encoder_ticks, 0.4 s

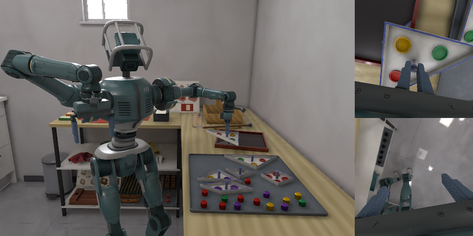R joints -21 129 34 112 -54 83 -142, 382 -291 292, 0 0 -100, 0 -100 0, 110. L joints 101 115 -100 116 -94 92 42, 239 531 115, 1 0 -100, 66 -75 1, 13. Torso joints 437. Base. Camera 1216 -552 583, -78 57 -26, 59 81 1
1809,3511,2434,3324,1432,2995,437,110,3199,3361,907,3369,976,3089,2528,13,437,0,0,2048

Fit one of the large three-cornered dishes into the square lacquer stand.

1809,3511,2434,3324,1431,2995,437,110,3179,3436,938,3300,975,3098,2178,0,437,0,0,2048
